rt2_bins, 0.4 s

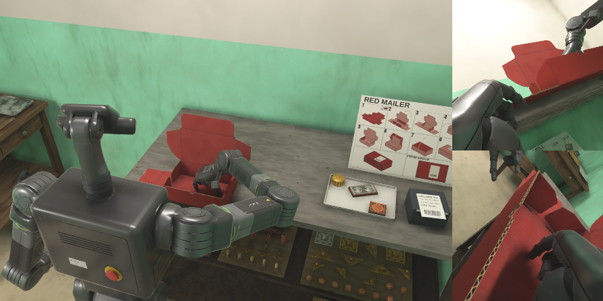R 507 -52 857, 18 -1 -98, 4 100 0, 51, tips 13 2 125, 15 93 125, 6 44 73, -10 41 64, -22 40 58. L 386 210 785, 67 -64 -37, -33 19 -92, 52, tips 15 -1 125, 15 -92 125, 6 -43 74, -10 -40 66, -22 -38 60. Base. Camera -594 -537 1944, 75 28 -60, 33 -94 -3

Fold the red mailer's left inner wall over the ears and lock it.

0 128 128 128 128 128 128 116 128 128 128 128 128 128 128 128 128 128 128 128 128 128 128 130 128 128 128 128 128 118 128 128 128 128 128 128 128 128 128 128 128 128 128 128 128 128 128 128
